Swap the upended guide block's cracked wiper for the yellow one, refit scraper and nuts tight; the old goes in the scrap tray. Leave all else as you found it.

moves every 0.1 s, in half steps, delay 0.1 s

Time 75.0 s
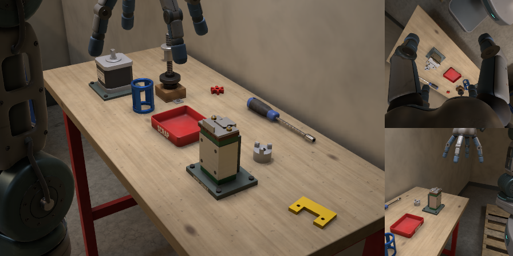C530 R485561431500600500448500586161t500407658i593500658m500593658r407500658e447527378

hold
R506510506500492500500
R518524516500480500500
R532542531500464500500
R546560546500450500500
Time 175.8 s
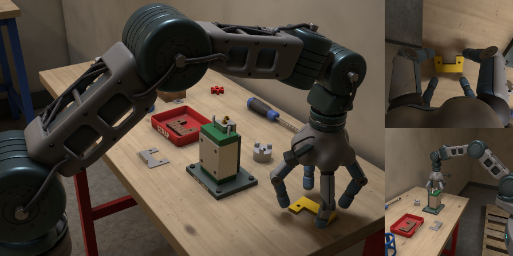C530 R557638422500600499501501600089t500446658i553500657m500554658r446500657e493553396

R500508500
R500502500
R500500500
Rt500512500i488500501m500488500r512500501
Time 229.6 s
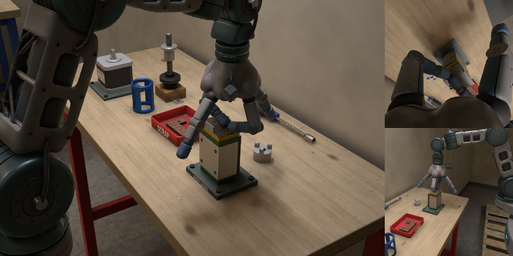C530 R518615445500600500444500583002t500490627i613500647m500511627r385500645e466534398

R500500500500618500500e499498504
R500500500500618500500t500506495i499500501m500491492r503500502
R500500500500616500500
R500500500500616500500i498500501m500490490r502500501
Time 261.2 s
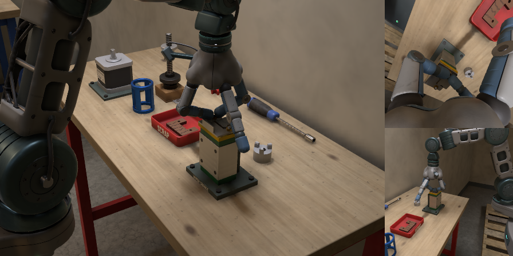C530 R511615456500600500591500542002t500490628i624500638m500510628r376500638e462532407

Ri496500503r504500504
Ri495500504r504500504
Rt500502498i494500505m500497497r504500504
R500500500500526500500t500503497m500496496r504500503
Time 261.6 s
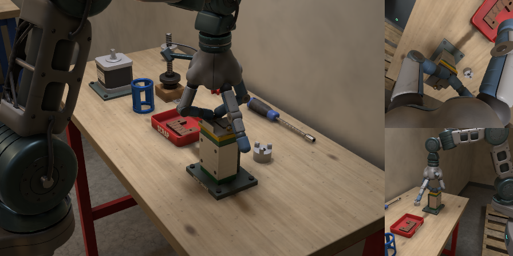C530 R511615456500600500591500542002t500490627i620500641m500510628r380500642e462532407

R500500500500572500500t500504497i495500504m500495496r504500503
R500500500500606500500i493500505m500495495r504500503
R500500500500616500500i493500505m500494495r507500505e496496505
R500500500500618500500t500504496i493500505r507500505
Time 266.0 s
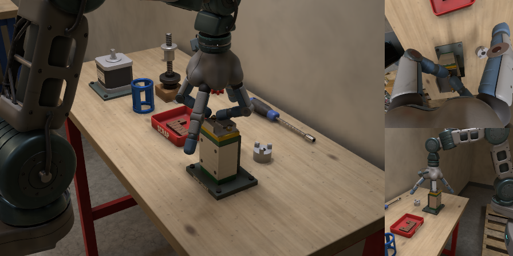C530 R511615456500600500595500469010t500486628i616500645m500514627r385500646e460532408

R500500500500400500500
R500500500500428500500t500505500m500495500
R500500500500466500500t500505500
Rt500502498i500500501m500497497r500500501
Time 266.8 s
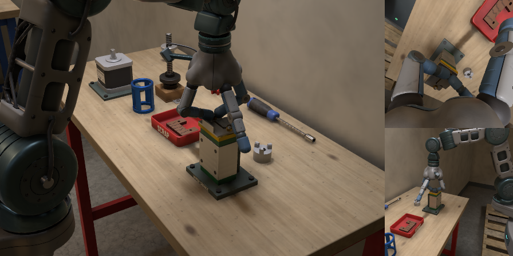C530 R511615456500600500591500541002t500490628i621500641m500511628r380500642e461532407

R500502500500606500500i496500503m500496496r501500501
R500502500500616500500t500502498i497500502m500495496r503500502
R500500500500618500500i498500502
R500500500500618500500t500503497i498500502m500494495e498500508
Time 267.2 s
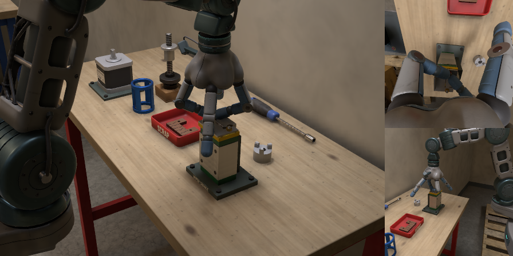C530 R511615456500600500597500476002t500490627i616500644m500511627r382500643e460531409

R500500500500618500500t500504497i498500502r503500502
R500500500500616500500i500500499m500493494
R500500500500616500500t500504496i502500498r502500502
R500502500500616500500t500505496i502500499m500492493r502500502
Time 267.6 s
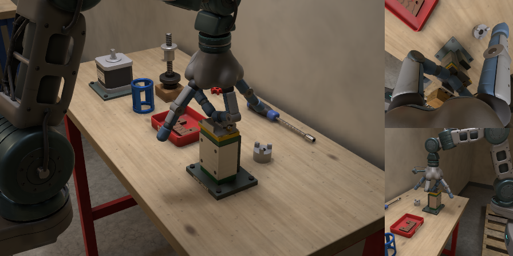C530 R511615456500600500543500410002t500490627i615500646m500511627r386500646e459531411

R501502498501584498500t500502498i501500500m500496497r501500500
R501500498501528498500t500500501i498500502m500500501r499500499
R501500498500470500500t500498500m500502500
R500502500500418500500t500496500m500504500
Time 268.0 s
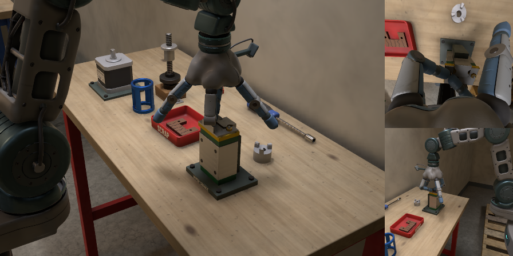C530 R511615456500600500490500401002t500490628i616500645m500511628r387500647e457531412

R500502500500390500500
R500500500500382500500
R502500501500382500500m500502501
R500500500500382500500
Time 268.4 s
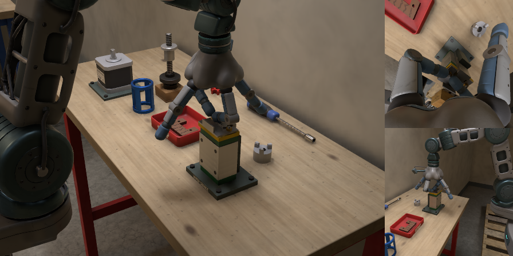C530 R511616456500600500564500423009t500486628i614500646m500514627r386500646e459531410

R500500500500382500500
R500500500499382502500e515506486
R500500500499388502500t500505500i510500492m500496501r490500492
R501500498500400500500
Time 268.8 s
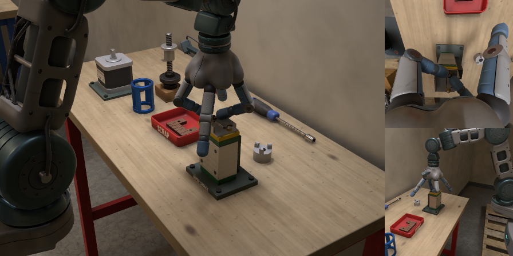C530 R511615456500600500600500491010t500486628i614500646m500514627r386500646e461532408

R500500500500430500500t500505500m500495501
Rt500505500m500495500
R500502500500522500500t500502498i500500499m500497497r500500499
R500504500500572500500t500502497i498500501m500497496r502500502
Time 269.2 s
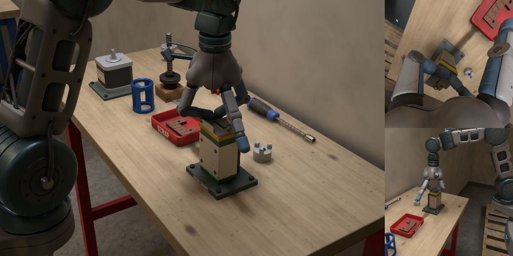C530 R511615456500600500591500541002t500490629i623500639m500511629r376500638e462532407

R500504500500604500500i497500503r503500503
R500502500500616500500i497500503r505500504
R500502500500618500500
R500500500500618500500i496500503r502500502
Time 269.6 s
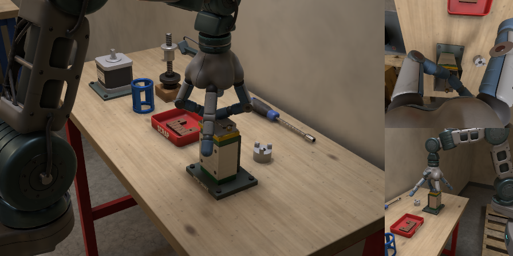C530 R511615456500600500597500476002t500490627i621500641m500511627r379500641e461532408

R500500500500618500500m500496497r503500502
R500500500500618500500t500503497i497500503m500495496r503500503e494498506
R501500498500618500500i497500503
R501500498500616500500t500504497i496500503m500494495r503500502
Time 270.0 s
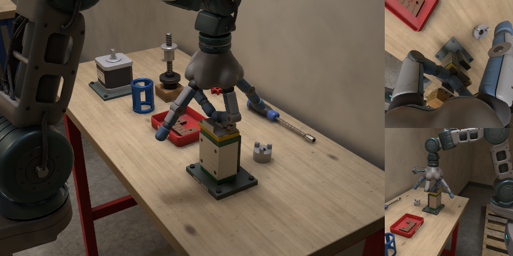C530 R511615456500600500543500410002t500490627i618500644m500511627r383500644e459531411

R500500500500584500500t500502499i499500501m500497498r501500500
R500500500500528500500t500501500i502500498m500501500r499500499
R501500498501468498500t500498500m500503500
R501502498501418498500t500496500m500504500
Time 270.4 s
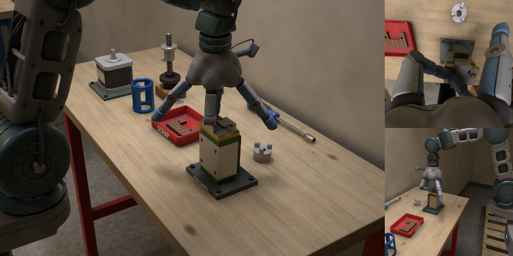C530 R511615456499600500486500401002t500490628i616500645m500511627r385500645e458531413

R501500498500390500500i501500499
R500500500500382500500i501500499
R499500502500382500500i501500499m500502501
R500500500500382500500i501500499r499500499
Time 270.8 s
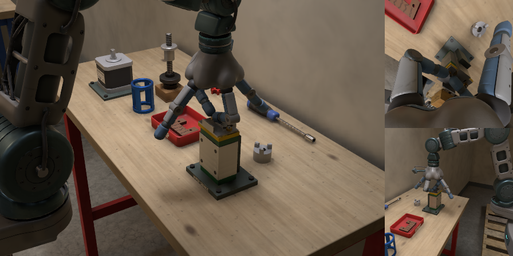C530 R511616456500600500564500424009t500486628i618500644m500514627r383500644e459531410

R502502501500382500500
R500502500500382500500i499500500
R500500500500390500500t500505500i506500495m500496501r493500494
R500500500500400500500e512506489
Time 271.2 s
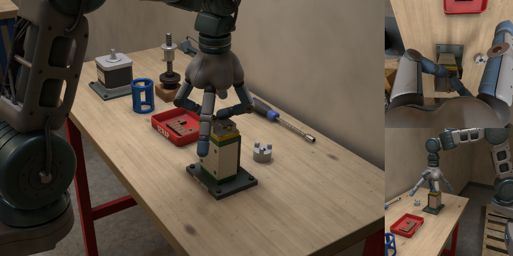C530 R511616456500600500600500491010t500486628i618500643m500514627r382500643e461532408

R500500500498428499500t500505500m500496501
R500500500500466500500t500500499m500495500
Rt500502498m500497497r500500501
Ri498500502r503500503
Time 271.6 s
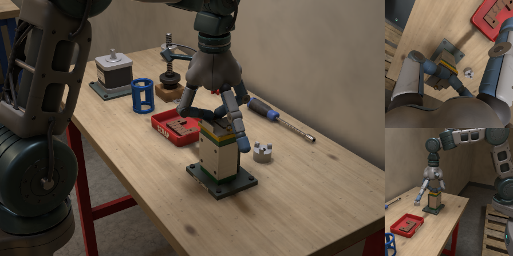C530 R511615456500600500591500543002t500490628i624500638m500511628r376500638e462532406

Ri497500503r505500504
Rt500503498i496500503m500497497r503500503
R500500500498514499500i497500503m500496496r502500502
R500500500500540500500i497500502r504500503
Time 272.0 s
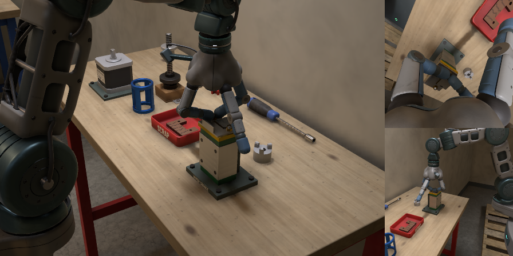C530 R511615456500600500591500542002t500490627i621500641m500511627r380500642e462532407

R500500500500560500500t500504497i495500504m500495495r502500502
R500500500500566500500
R500500500500564500500t500504496i495500504m500494494r503500502
R502500501500560500500i496500503m500493494r501500501
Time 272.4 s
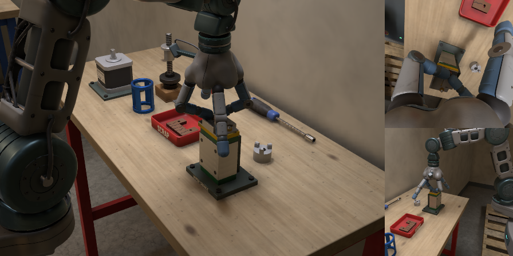C530 R511615456500600500600500499002t500490627i617500644m500511627r382500643e461532408

R502500501500558500500
R500500500500554500500t500505495i497500502m500492493r502500502
R500500500500550500500i497500502r501500501
R500500500500546500500
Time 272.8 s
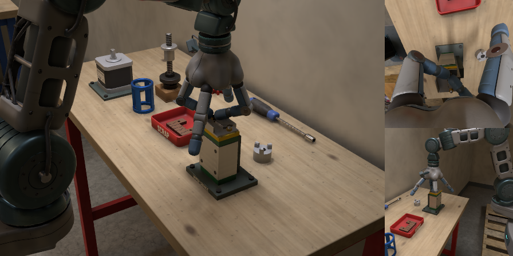C530 R511616456500600500593500463002t500490627i613500647m500511627r383500645e460532409

R500500500500540500500t500506495i497500502m500491492
R500500500500534500500
R500500500500532500500t500507494i497500502m500490491
R500500500500530500500
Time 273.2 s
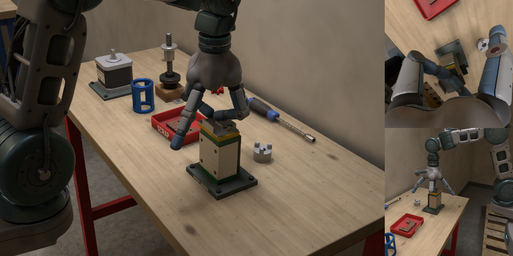C530 R511615456500600500577500436002t500490627i610500649m500511627r384500645e459531410

R500500500500526500500t500507493i498500501m500489489r501500500
R501500498500524500500
R501500498500524500500t500508492i498500501m500488488r502500501
R500500500500524500500i498500501r507500504
